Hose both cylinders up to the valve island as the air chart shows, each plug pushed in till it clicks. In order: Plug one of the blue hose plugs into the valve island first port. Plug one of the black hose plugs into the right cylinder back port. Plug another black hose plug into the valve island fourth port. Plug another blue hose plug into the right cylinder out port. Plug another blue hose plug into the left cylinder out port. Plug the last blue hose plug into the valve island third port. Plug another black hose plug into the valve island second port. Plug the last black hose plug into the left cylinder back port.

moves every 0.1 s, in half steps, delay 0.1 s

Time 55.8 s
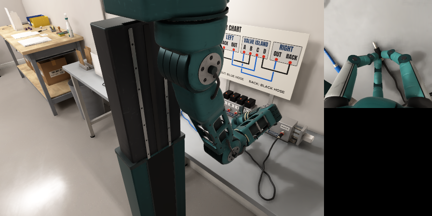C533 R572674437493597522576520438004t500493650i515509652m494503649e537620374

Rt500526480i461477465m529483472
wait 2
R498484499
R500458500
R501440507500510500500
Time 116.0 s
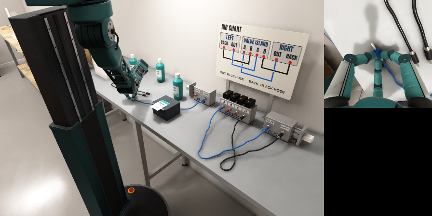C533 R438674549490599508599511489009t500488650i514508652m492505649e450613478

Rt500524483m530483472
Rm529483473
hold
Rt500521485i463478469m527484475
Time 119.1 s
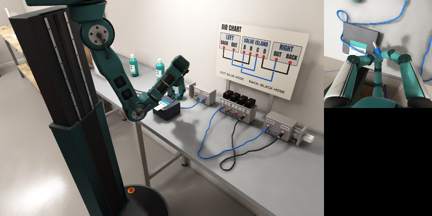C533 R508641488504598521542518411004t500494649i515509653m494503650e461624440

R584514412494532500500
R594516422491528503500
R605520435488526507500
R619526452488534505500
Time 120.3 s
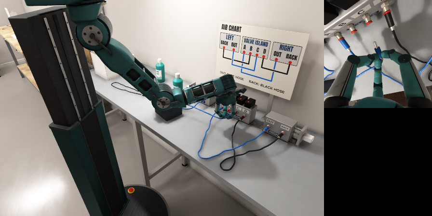C533 R568661468508599510475512404004t500494648i515509653m494504650e494609438

R534512518
R522500511
R513498504
hold
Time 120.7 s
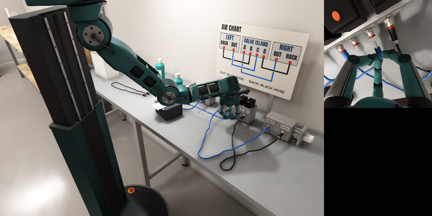C533 R571663471508599510475512404004t500494648i515509653m494504650e497606439

hold
R511500497502494494500
R515500498502490492500
R515500498502490492500
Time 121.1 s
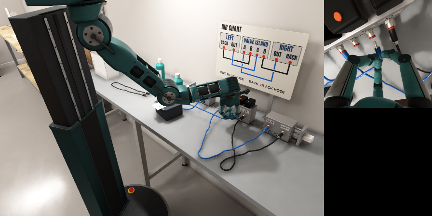C533 R572663471510599512478514403004t500494648i515509653m494504650e497606439

R515498498502490492500
R516498501502492494500
R516498501
R517498505
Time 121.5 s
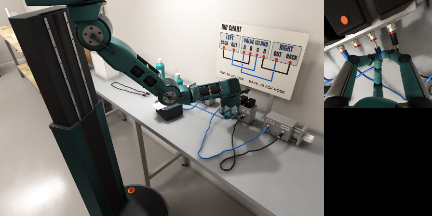C533 R573663472512598514482515403004t500494648i515509653m494504650e498606439

R517500505
R517498505
hold
hold
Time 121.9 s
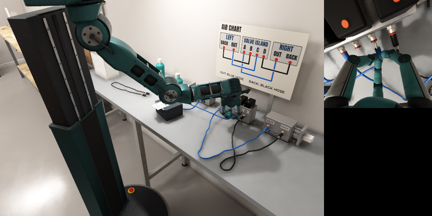C533 R574663472511598513482515403004t500494648i515509653m494504650e499604439

R509498498
R502496492
R502498492
hold
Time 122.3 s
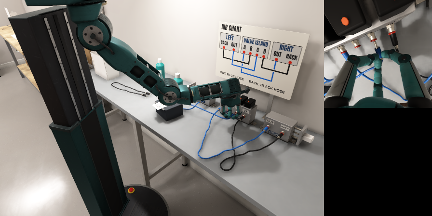C533 R573663471512598513482515403004t500494648i515509653m494504650e498606438

R505498497
hold
R507498498
R508498500
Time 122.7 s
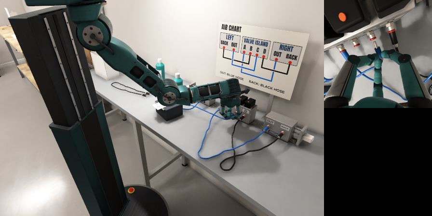C533 R573663471512598514482516403004t500494648i515509653m494504650e498606438

R510496501498496499500
R510496503
R512496503
R513500506499498498500
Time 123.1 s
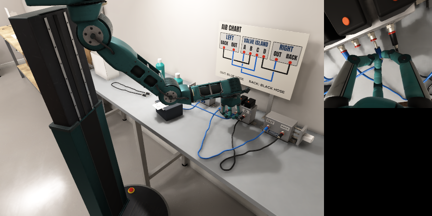C533 R573663472511598513483515403004t500494648i515509653m494504650e499605439

R515500506
R515498506
R515498505
hold
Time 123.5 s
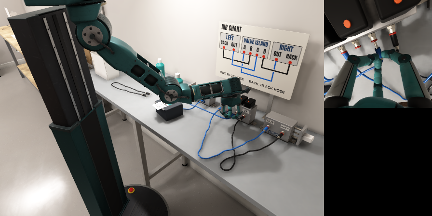C533 R574663472511599513483515403004t500494648i515509653m494504650e500604439

hold
R507496498
R500496492
R500498492
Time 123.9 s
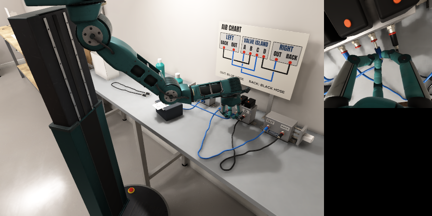C533 R573662471512598513483515403004t500494648i515509653m494504650e498605439

hold
hold
R504498499
hold
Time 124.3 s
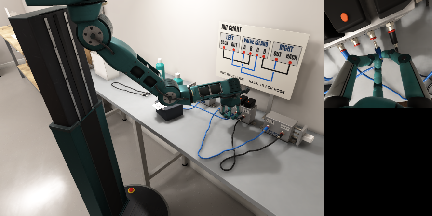C533 R573663471511598513483515403004t500494648i515509653m494504650e498606438

hold
R508502502
R510506503498498499500
R511504505
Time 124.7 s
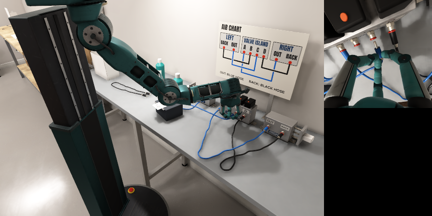C533 R573663471511599513483515403004t500494648i515509653m494504650e498605439

R511500505
R513498506
R515498506
hold
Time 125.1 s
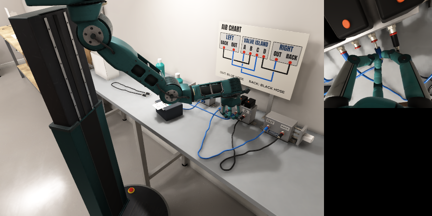C533 R574664472510599512483514402004t500494648i515509653m494504650e500604439

R513496504
hold
hold
R507498498
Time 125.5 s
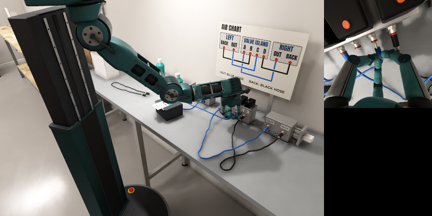C533 R574664472510599512483514402004t500494648i515509653m494504650e500604439

R500498494
R498500493
hold
hold
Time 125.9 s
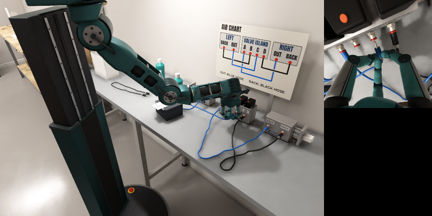C533 R573664471511599512483514402004t500494648i515509653m494504650e498605439

hold
R506494500498500499500
R510490503
R511492505
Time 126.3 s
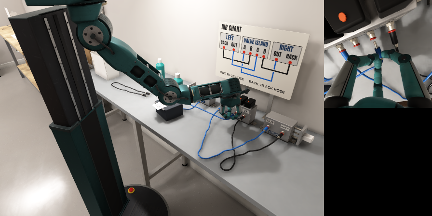C533 R573663471511599512483514402004t500494648i515509653m494504650e498605439

R511498505498498499500
R513500506
R515500506
hold
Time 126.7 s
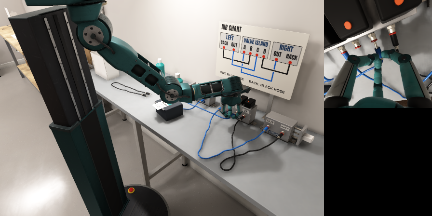C533 R574663472510599511482513402004t500494648i515509653m494504650e500604439

R513498506
hold
hold
R507496498
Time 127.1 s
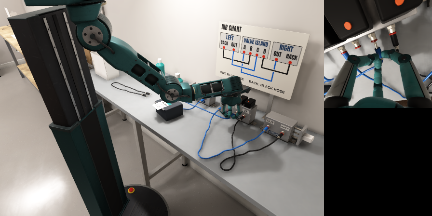C533 R574663472509599511482513402004t500494648i515509653m494504650e500603440

R500496494
R498498493
hold
hold
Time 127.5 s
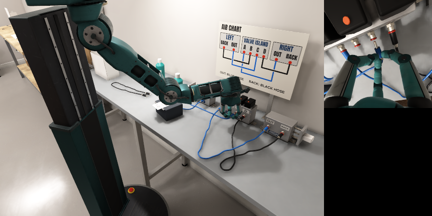C533 R573662471510599511483513402004t500494648i515509653m494504650e499605439

hold
R506504502
R509510505498498499500
R511508505
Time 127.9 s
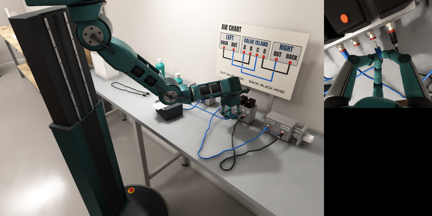C533 R573663471510599511483513402004t500494648i515509653m494504650e499605439

R511502505
R513498506
R515496506
R511496505
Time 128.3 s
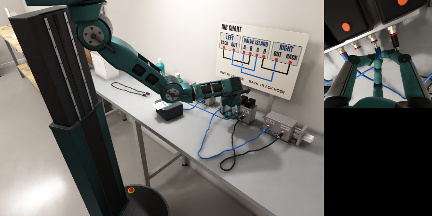C533 R574664472509599511483512402004t500494648i515509653m494504650e500603440

R510496503
hold
hold
R513496506
R518494510
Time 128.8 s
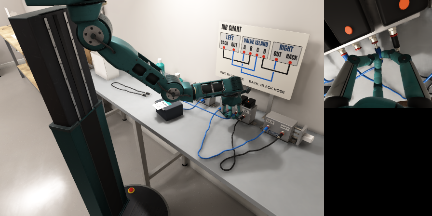C533 R574664473509599511482512402004t500494648i515509653m494504650e501603440

R523492515
R528492519502498494500
R528494519
R530492519500496492500
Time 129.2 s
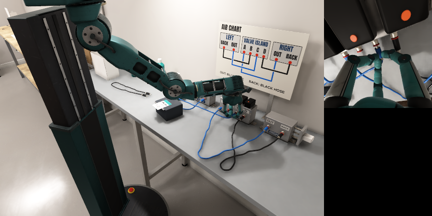C533 R575663474508599511482512402004t500494648i515509653m494504650e503600441

R531492522
R533492522502496492500
R531492522
R530494519
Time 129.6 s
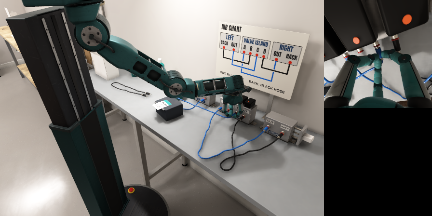C533 R576663474509599511483512402004t500495648i515509653m494504650e505599442

R525496516
R518496509500500494500
R513498504499500498500
R508498500
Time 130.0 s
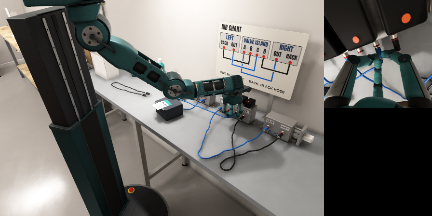C533 R576663474509599510482512402004t500494648i515509653m494504649e503600441

R508500500
R508500500
hold
R508500500
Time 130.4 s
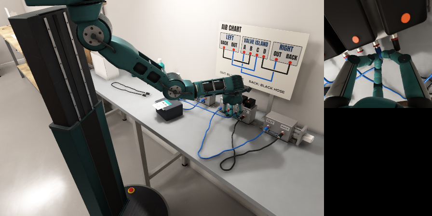C533 R576663474509599510482512402004t500494648i515509653m494503649e503601441

hold
R508498500499496498500
R510498503499494498500
R515496506
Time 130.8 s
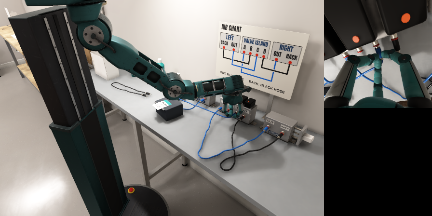C533 R576663474509599510484511402004t500494648i515509653m494504649e503600441

R519494512501496496500
R528492519502496494500
R534490525
R534490527
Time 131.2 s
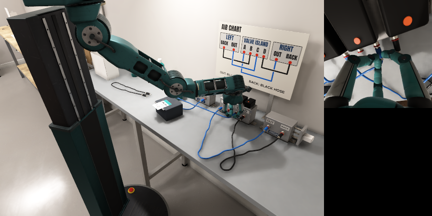C533 R576663474508599510484511402004t500495648i515509653m494504649e505599441

R527494522
R525496522502496492500
R527498521
R528498519
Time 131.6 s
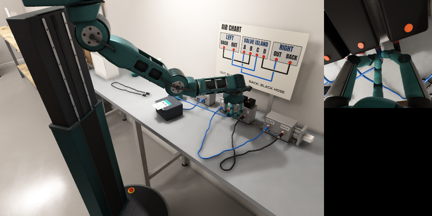C533 R577663475508599510485511402004t500495648i515509653m493504650e506597442

hold
R530496517
R530494517
R530490519
